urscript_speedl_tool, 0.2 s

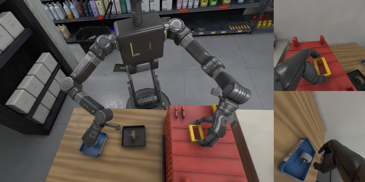R -380 806 255, -56 81 18, -31 1 -95, 20, tips 15 22 124, 15 72 126, 6 43 74, -10 41 66, -21 39 59. L 187 632 211, -64 77 1, 2 0 100, 65, tips 15 -8 125, 25 -88 125, 6 -88 125, -10 -43 56, -22 -42 51. Base. Camera 908, -10 80 59, 99 13 0

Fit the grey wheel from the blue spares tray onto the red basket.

speedl(in_tool([0.029, -0.005, 0.075, 0.00, 0.00, 0.00]), a=5) # right
rq_move(194) # right
set_thumb([0.000, 0.000, 0.000]) # right
set_index([0.000, 0.000, 0.000]) # right
set_middle([0.000, 0.000, 0.000]) # right
set_ring([0.000, 0.000, 0.000]) # right
set_little([0.000, 0.000, 0.000]) # right
speedl(in_tool([0.000, 0.000, 0.000, 0.00, 0.00, 0.00]), a=5) # left
rq_move(121) # left
set_thumb([0.000, 0.000, 0.000]) # left
set_index([0.000, 0.000, 0.000]) # left
set_middle([0.000, 0.000, 0.000]) # left
set_ring([0.000, 0.000, 0.000]) # left
set_little([0.000, 0.000, 0.000]) # left
set_base([0.000, 0.000, 0.00])
